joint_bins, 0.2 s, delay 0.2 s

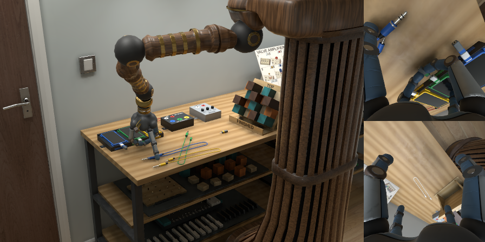R joints 100 83 -88 134 86 -96 -57, 411 -496 283, 0 0 -100, 0 100 0, 195, tips 0 -110 179, 109 0 179, 0 109 179, -109 0 179. L joints 79 91 -132 116 64 -47 -45, 497 480 21, 13 -1 -99, 4 100 -1, 6, tips 0 12 162, 135 0 166, 1 -14 161, -135 0 167. Torso joints 404. Base. Camera -1158 1356 938, 77 -51 -39, -55 -83 -1

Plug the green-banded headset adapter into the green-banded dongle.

128 128 128 128 128 128 128 255 128 128 128 128 128 128 128 128 128 128 128 128 127 128 129 127 130 128 127 0 128 127 127 125 128 130 128 128 128 130 128 129 128 128 128 128
